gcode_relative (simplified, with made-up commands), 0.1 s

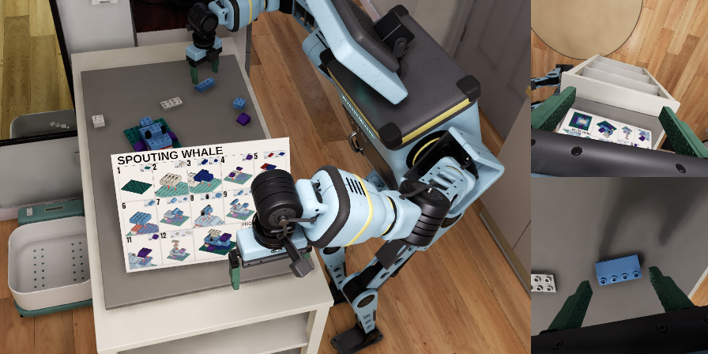R 375 -547 65, -1 0 -100, -92 -40 1, 76. L 583 396 380, 0 0 -100, 100 -10 0, 110. Base. Camera 872 918 1296, -30 -60 -74, -92 39 6

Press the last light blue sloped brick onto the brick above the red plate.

T1 G91 G1 X-0.1 Y-0.2 Z-1.1
